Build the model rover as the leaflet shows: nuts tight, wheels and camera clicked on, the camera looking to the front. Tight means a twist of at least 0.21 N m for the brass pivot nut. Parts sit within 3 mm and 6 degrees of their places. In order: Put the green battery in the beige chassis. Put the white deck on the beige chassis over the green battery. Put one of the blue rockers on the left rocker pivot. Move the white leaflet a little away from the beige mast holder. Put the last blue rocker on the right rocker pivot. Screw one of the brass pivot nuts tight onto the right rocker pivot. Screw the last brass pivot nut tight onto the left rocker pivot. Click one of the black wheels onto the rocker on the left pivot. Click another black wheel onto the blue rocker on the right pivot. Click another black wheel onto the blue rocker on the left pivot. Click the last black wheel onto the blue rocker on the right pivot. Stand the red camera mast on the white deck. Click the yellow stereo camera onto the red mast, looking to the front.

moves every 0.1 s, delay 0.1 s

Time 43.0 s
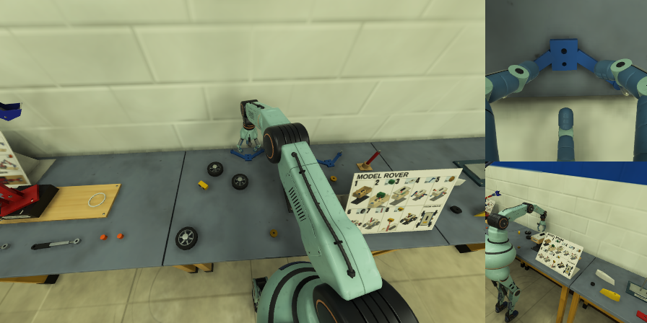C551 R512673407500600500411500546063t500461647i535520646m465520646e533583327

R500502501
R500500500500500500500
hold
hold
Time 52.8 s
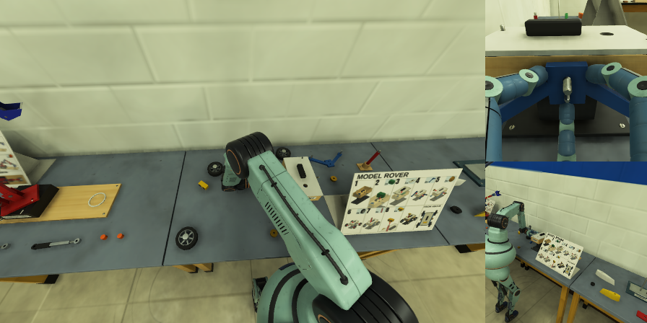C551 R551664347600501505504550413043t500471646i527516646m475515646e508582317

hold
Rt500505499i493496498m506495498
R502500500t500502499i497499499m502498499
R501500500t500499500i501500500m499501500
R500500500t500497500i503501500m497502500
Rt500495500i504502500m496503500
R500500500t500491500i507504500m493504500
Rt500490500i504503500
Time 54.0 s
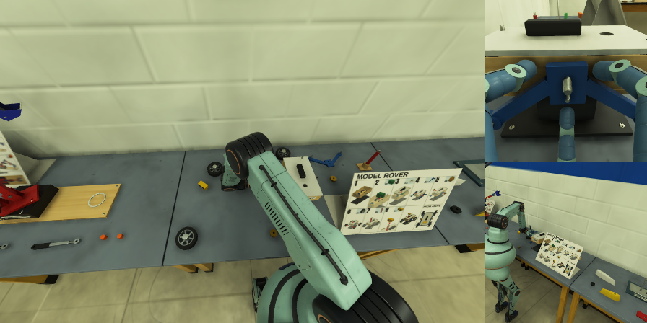C551 R551664347600501505504550413061t500460646i533519647m468520646e508582317

R500500500499500500500t500504500i496497500
Rt500505500i495497500m504497500
Rt500505500i495497500m505497500
R501500500t500505500i495497500m505497500
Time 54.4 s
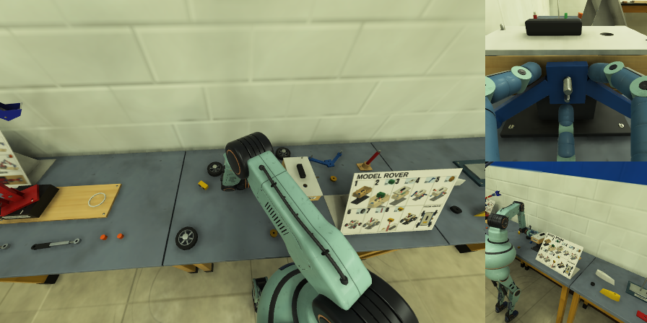C551 R551664347600501505504549413050t500465647i528516647m472516647e508582317

R502500500t500505500i499500500m505497500
Rt500505500m501500500
Rt500505500i500500499
Rt500502499i495497498m504498498
Rt500504498i491494497m509494497
Rt500507498i487492496m512492496
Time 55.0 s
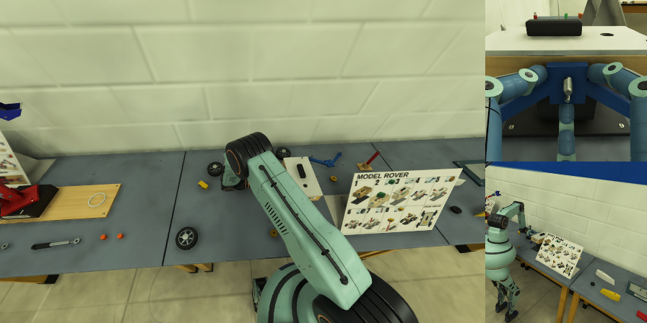C551 R551664347600501505504549413045t500470647i528516647m474515647e508582317

R501500500501500500500t500507498i488493496
R500500500m511494496
hold
hold
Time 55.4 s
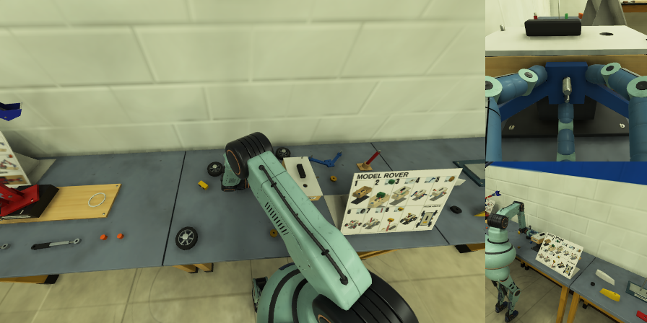C551 R551664347600501505504550413043t500470646i526515646m475514647e508582316

R499500500t500503499i495497498m506497498
Rt500499500i499500500m500499500
R498500500t500498500i502501500m498501500
Rt500496500i503502500m496502500
Rt500492500i507504500m492505500
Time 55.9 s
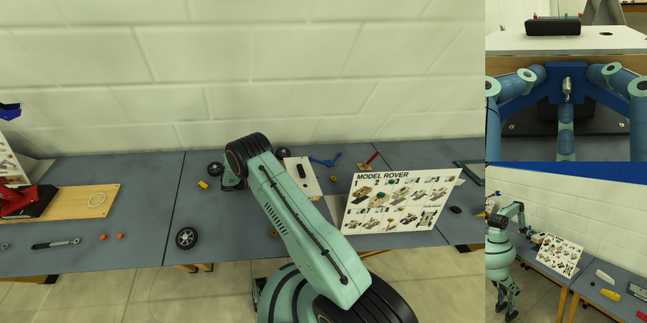C551 R551664347600501505504550413046t500469646i528516647m474514647e508582316

Rt500494500
Ri504502500
Rt500499500i501501500
R497500500t500494500i504503500m495503500
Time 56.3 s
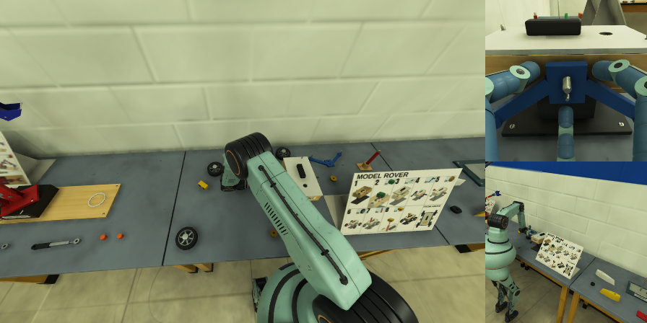C551 R551664347600501505504550413061t500462646i534519647m466519647e508582316

R485500499i505503500
R473498500501500501500t500495500
R470491505505499507500
R475483512509498513500
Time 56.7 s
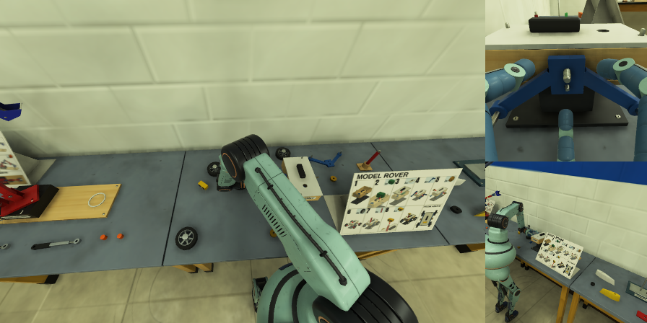C551 R543663347600502505503551414071t500456646i538522647m462521647e504581313

R490476517512497519500
R505472519514498522500
R515471518516499524500
R519472515516500525500
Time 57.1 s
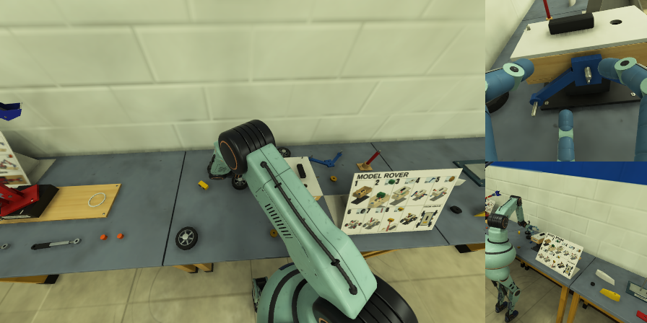C551 R540653355595529512489566426072t500456646i538522647m462522647e511558309

R522473512516502524500
R525474510516504524500
R529476509517506524500
R534476509517508523500
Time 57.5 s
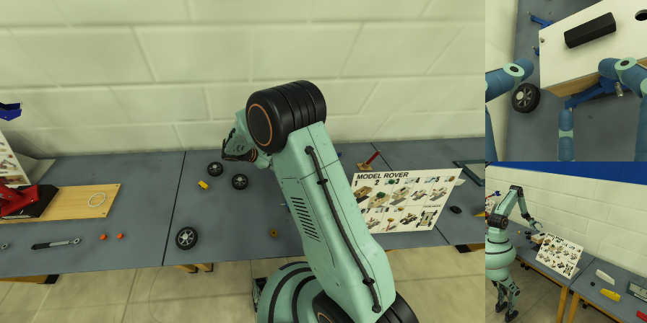C551 R550643361579558519460573444072t500456646i538522647m462522647e528535300

R539478510517512521500
R544480511517515520500
R551481512517518518500
R557481511516521515500
